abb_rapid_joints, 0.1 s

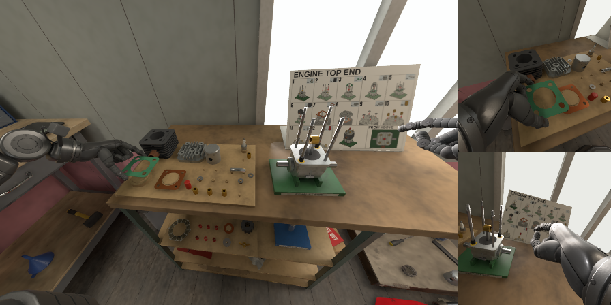R joints -19 117 39 121 -104 25 -111, 527 -190 181, 29 48 -82, 92 9 38, 0, tips 33 78 94, 29 110 121, 5 40 64, -10 38 59, -22 37 55. L joints 105 118 -83 110 114 -58 16, 353 499 83, 16 -52 -84, -96 -29 0, 61, tips 15 4 124, 15 -99 125, 6 -45 66, -10 -42 59, -22 -40 53. Torso joints 171. Base. Head 25 30. Camera 165 39 411, 68 36 -63, 41 -91 -8
T_ROB_R: MoveAbsJ [-18.9,116.7,39.2,121.4,-103.8,24.6,-110.8], vmax, fine, tool0;
T_ROB_R: g_MoveTo 0.0;
T_ROB_R: Set_thumb [32.6,77.8,94.4];
T_ROB_R: Set_index [29.2,109.7,121.1];
T_ROB_R: Set_middle [5.3,39.8,64.4];
T_ROB_R: Set_ring [-9.8,38.0,58.9];
T_ROB_R: Set_little [-22.0,37.0,55.0];
T_ROB_L: MoveAbsJ [105.5,117.8,-83.5,110.4,114.3,-58.2,16.4], vmax, fine, tool0;
T_ROB_L: g_MoveTo 60.8;
T_ROB_L: Set_thumb [15.4,4.0,124.2];
T_ROB_L: Set_index [15.1,-99.2,125.3];
T_ROB_L: Set_middle [6.4,-44.5,65.8];
T_ROB_L: Set_ring [-9.9,-42.2,58.6];
T_ROB_L: Set_little [-21.7,-40.3,53.2];
Set_torso [170.6];
Set_base [0.0,0.0,0.0];
Set_head [25.0,30.1];

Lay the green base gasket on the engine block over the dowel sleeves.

T_ROB_R: MoveAbsJ [-18.5,116.6,39.3,121.4,-103.3,24.8,-111.2], vmax, fine, tool0;
T_ROB_R: Set_thumb [32.5,78.4,94.1];
T_ROB_R: Set_index [29.2,109.5,121.2];
T_ROB_R: Set_middle [5.4,39.8,64.3];
T_ROB_R: Set_ring [-9.9,37.3,58.8];
T_ROB_R: Set_little [-21.5,37.2,55.2];
T_ROB_L: MoveAbsJ [104.2,114.3,-77.8,116.9,109.4,-58.3,29.3], vmax, fine, tool0;
T_ROB_L: g_MoveTo 46.0;
T_ROB_L: Set_thumb [15.4,-2.3,125.3];
T_ROB_L: Set_index [15.2,-93.0,126.7];
T_ROB_L: Set_middle [6.4,-44.0,66.1];
T_ROB_L: Set_ring [-9.9,-42.3,58.3];
T_ROB_L: Set_little [-21.3,-40.4,53.7];
Set_torso [169.1];
Set_base [0.0,0.1,0.0];
